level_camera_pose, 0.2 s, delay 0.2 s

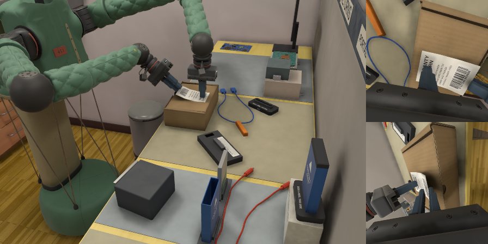R -44 598 1206, 73 64 -22, -62 77 19, 11. L 58 618 1178, 0 100 0, -96 0 29, 0. Base. Camera 711, -2 54 84, 100 4 0
R489650552573564478438577519011 L515655544500600500404500529000 B500500500

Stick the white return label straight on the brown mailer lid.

R473645551573564478438577519041 L515654544500600500404500529000
